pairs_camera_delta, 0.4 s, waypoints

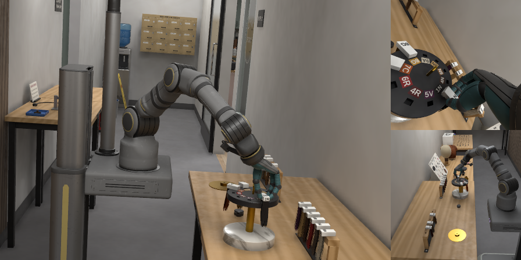R 189 177 1422, -5 98 17, 92 -2 38, 13, tips 12 25 104, 17 52 105, 3 51 106. Base. Camera 594, 8 -98 -19

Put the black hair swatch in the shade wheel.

position x=-1 y=+5 z=+1 grip=-13 thumb thumb_x=+1 thumb_y=+12 thumb_z=-3 index index_x=+0 index_y=-7 index_z=-2 middle middle_x=+0 middle_y=-6 middle_z=-2 | base forward=+0 left=+0 turn_left=+0.0
